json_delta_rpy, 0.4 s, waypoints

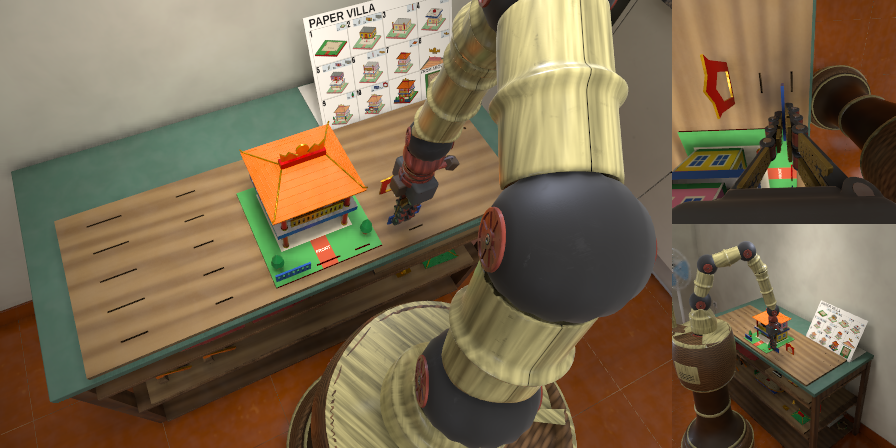R 297 -345 87, 0 0 -100, -91 41 0, 3. Base. Camera 121 173 984, 27 -39 -88, -76 -65 6

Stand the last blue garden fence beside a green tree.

{"arm": {"position": {"x": 19.8, "y": 87.8, "z": 2.3}, "rotation": {"roll": 0.4, "pitch": 0.1, "yaw": 0.0}, "grip": 0.00}, "base": {"forward": 0.1, "left": 0.1, "turn_left": 0.0}}
